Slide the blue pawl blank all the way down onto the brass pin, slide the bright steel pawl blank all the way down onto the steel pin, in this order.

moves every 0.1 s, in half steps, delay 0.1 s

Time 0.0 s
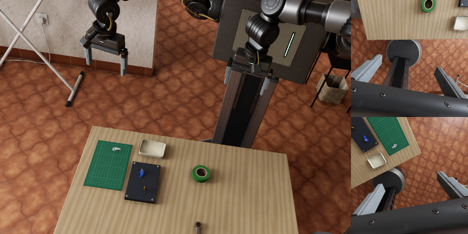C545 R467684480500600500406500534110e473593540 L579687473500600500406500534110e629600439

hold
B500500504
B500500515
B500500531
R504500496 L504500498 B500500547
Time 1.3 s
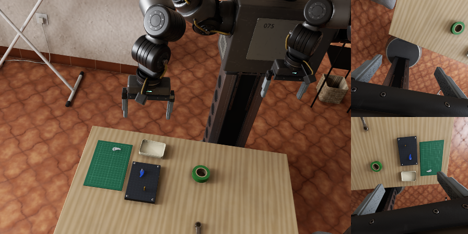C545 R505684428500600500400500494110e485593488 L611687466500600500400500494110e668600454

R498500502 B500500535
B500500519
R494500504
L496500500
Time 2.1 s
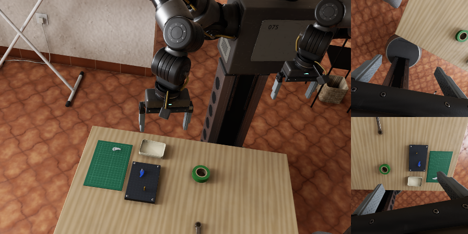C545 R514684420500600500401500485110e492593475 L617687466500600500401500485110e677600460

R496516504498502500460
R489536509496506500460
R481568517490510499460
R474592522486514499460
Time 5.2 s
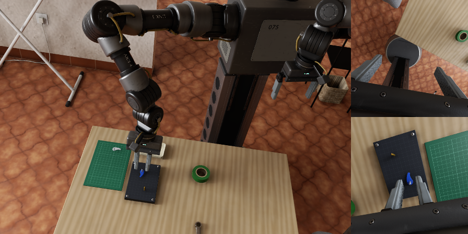C545 R501751431496597475401500514026e467639474 L617687466500600500401500485110e677600460

R502524500
R500522500
R500514500
hold
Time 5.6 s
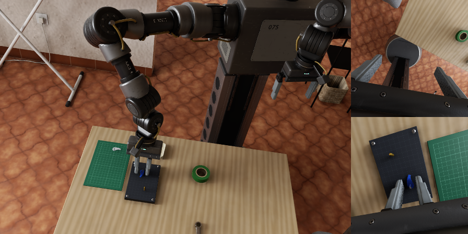C545 R501756431496597475401500513026e468641471 L617687466500600500401500485110e677600460

hold
R500500500500500498493
hold
hold
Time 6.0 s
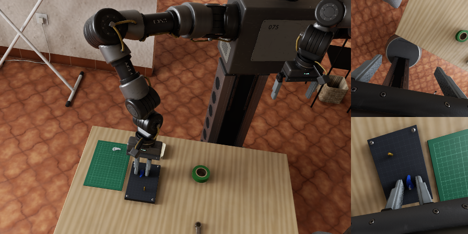C545 R501756431497597475401500513025e468641471 L617687466500600500401500485110e677600460

R500500500500500500493
hold
R500500500500500502495
hold
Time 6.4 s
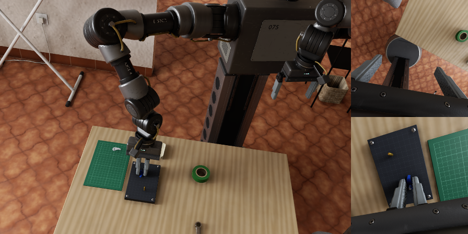C545 R501756431497597475401501513014e468641471 L617687466500600500401500485110e677600460

R500500500500500500495
hold
hold
R500490500
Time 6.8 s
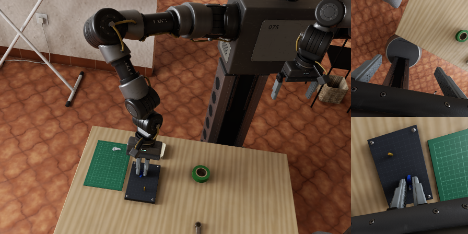C545 R501756431497597475401500513014e468641471 L617687466500600500401500485110e677600460

R500480500
R500470500
R500468498
R505470480
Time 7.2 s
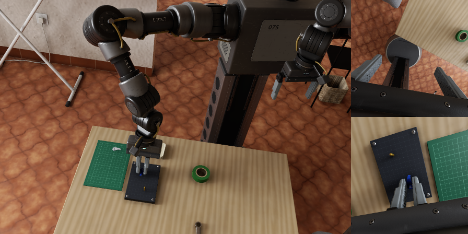C545 R501753431497597475401501513014e467640473 L617687466500600500401500485110e677600460

R509474459
R515486429
R519498413
R518510423
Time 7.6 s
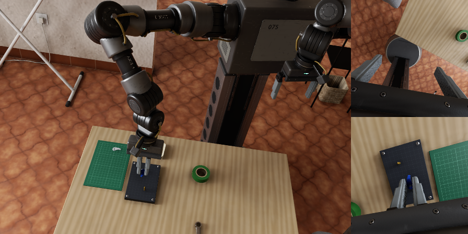C545 R502749424497597475401500514014e471636469 L617687466500600500401500485110e677600460

R512514449
R504512476
hold
hold
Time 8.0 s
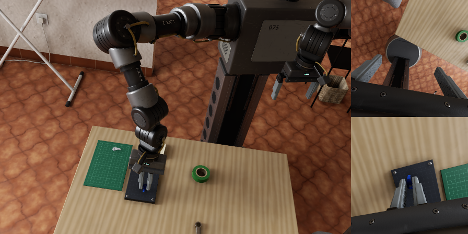C545 R504751413497597475401500514014e478636459 L617687466500600500401500485110e677600460

hold
hold
R500502500
R500504500
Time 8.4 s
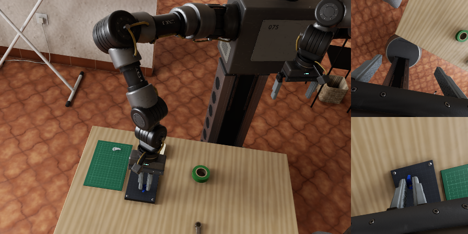C545 R504751413497597475401500513014e478636459 L617687466500600500401500485110e677600460

R500508500
R500510500
R500514500
R500518500
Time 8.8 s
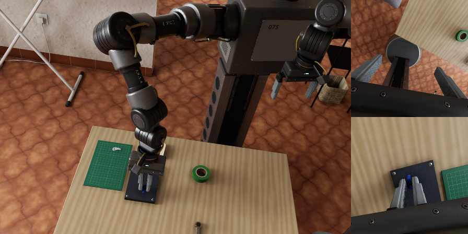C545 R504752413497597475401500513014e478637458 L617687466500600500401500485110e677600460

R500520500
R500518500
R500512500
hold
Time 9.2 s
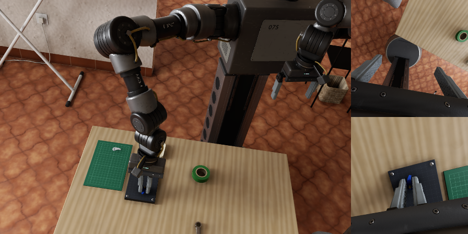C545 R504756413497597475401500513013e478639457 L617687466500600500401500485110e677600460

hold
hold
R500500502500500500513
hold
hold
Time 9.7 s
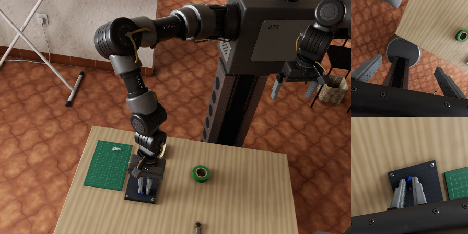C545 R504756413497597474401500513013e479639457 L617687466500600500401500485110e677600460

hold
hold
hold
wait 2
R500492500
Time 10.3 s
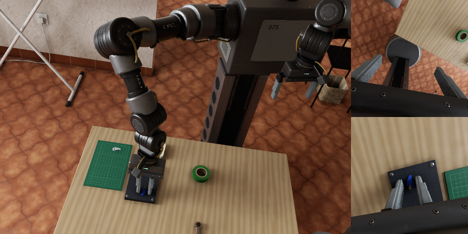C545 R504756413497597474401500513026e478639457 L617687466500600500401500485110e677600460

R500484500
R502472500
R500466502500496500500
R491464515500482500500
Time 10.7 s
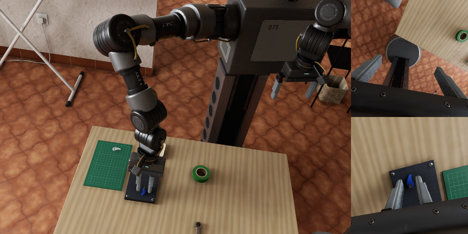C545 R504753413497597474401500513026e478638458 L617687466500600500401500485110e677600460

R482470531500464500500
R473484546500446500500
R466494554500436500500
R462500557500430500500
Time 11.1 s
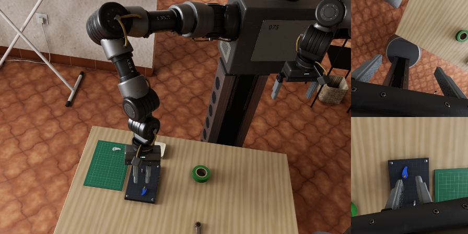C545 R500748419503597474401500488026e471635468 L617687466500600500401500485110e677600460

R464500557500430502500
R464502557500430502500e458524583
R466502558500430500500e473512564
R463502559500428500500e487488545
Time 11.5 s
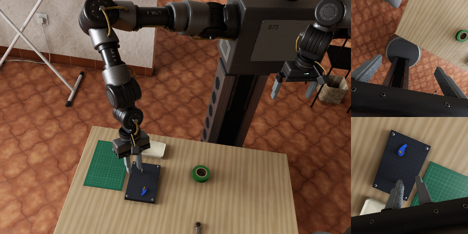C545 R493748431515597479419500441026e460641488 L617687466500600500401500485110e677600460

R463500559500430500500
R461500561500430502500
R461500561500430502500
R461500561500430502500
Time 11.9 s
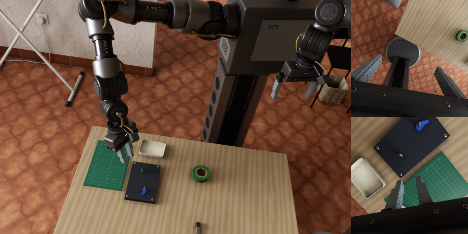C545 R487748441522597487449500414026e460636492 L617687466500600500401500485110e677600460

R461502561500430500500
R461504559500432500500
R464508555502436500500
R471514544502450500500
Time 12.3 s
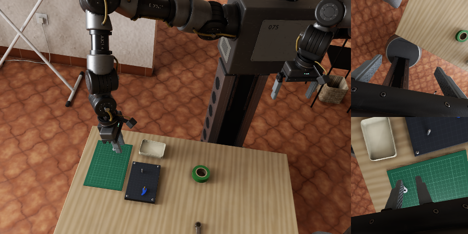C545 R480749453526597497491500400026e462630492 L617687466500600500401500485110e677600460

R482518529500468500500
R491516513500484500500
hold
hold
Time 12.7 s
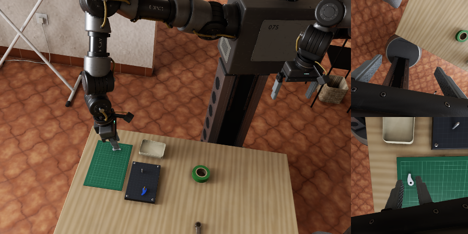C545 R476752458526597503511500401026e462630490 L617687466500600500401500485110e677600460

hold
R502514502500502500500
R502528502e494524498
R502536502500502500500e492534497
R500530500e494528498
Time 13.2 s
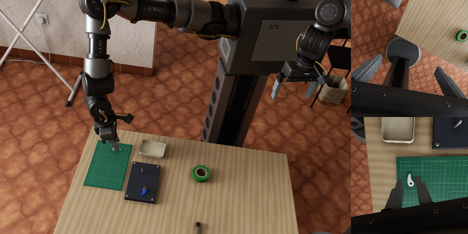C545 R477755458526597503510500401026e461634490 L617687466500600500401500485110e677600460

R500518500
hold
hold
R500500500500500502493
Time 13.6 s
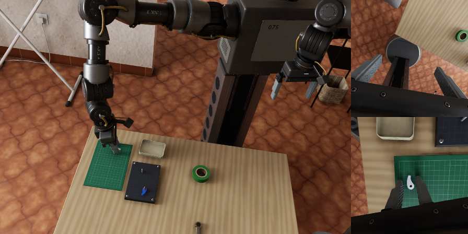C545 R477758458526597503510500401026e461637490 L617687466500600500401500485110e677600460

hold
hold
R502500500500500500493
hold
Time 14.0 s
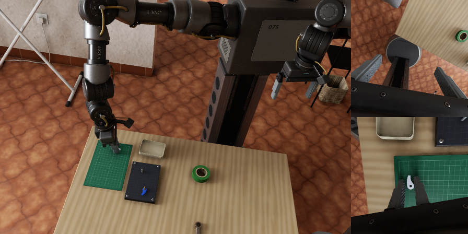C545 R477758458525597503510500401019e461637490 L617687466500600500401500485110e677600460

R500500500500500500495
hold
R500500500500500500495
hold
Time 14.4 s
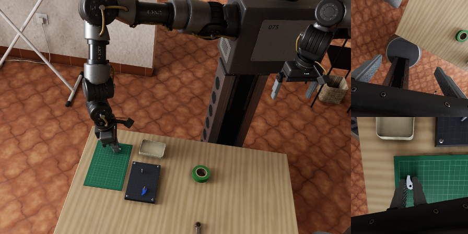C545 R477758458525597503510500401014e461637490 L617687466500600500401500485110e677600460

hold
R500480500
R504462494
R526446476
R553448456
R577464434e515492465
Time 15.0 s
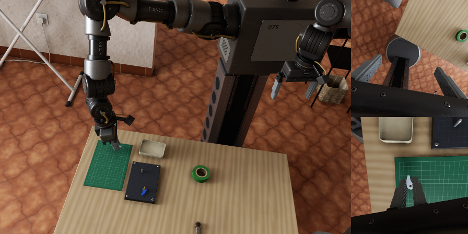C545 R478753456525597503510500401014e462632489 L617687466500600500401500485110e677600460

R588484422e520510443
R590498416e527516428
R588502420e540510417
R571508437
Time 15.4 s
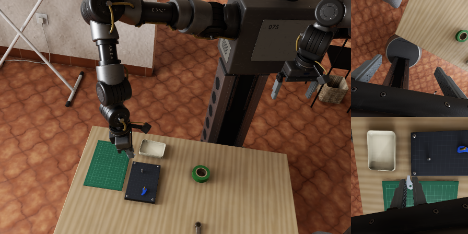C545 R493749443525597503510501401014e466632479 L617687466500600500401500485110e677600460

R549512458
R524510478
R509504491
hold
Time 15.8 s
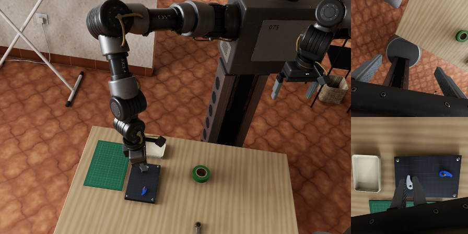C545 R503750433525597503510501401014e472633468 L617687466500600500401500485110e677600460

hold
hold
R500502502
R498506502
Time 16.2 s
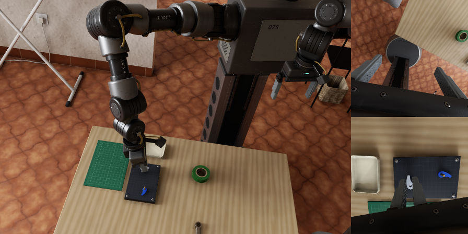C545 R503751433525597503510500401014e472633468 L617687466500600500401500485110e677600460

hold
hold
hold
hold
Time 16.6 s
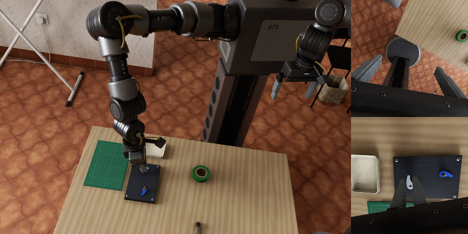C545 R503751433525597503510500401014e472634468 L617687466500600500401500485110e677600460

R502500500
hold
R502504500
R502508500
R500514500
R500518500
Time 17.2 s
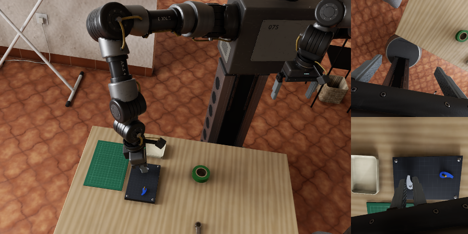C545 R503753433525597503510500401014e472634467 L617687466500600500401500485110e677600460

R500518500
R500518500
hold
hold
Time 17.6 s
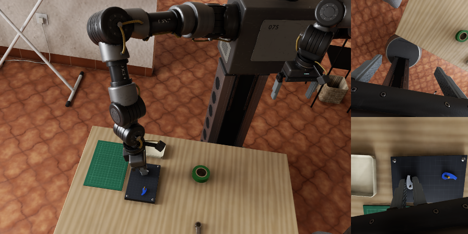C545 R503756433525597503510500401014e472637465 L617687466500600500401500485110e677600460

R500500500
hold
hold
R500500500500500500513
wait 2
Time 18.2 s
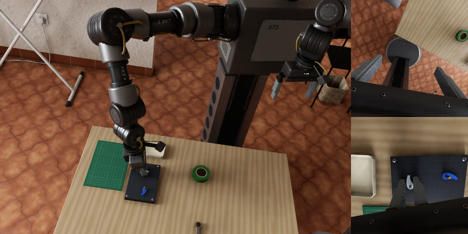C545 R503756433525597503510501401027e472637466 L617687466500600500401500485110e677600460

hold
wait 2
R500492500500500500514
R502484500
R502472500
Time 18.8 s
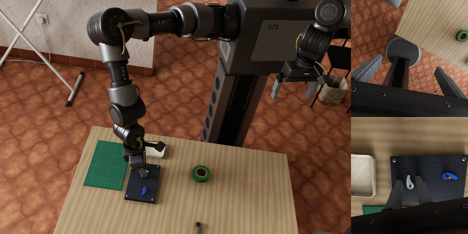C545 R503756433525597503510500401036e472636466 L617687466500600500401500485110e677600460

R502462504
R499444518
R499428538
R500420556
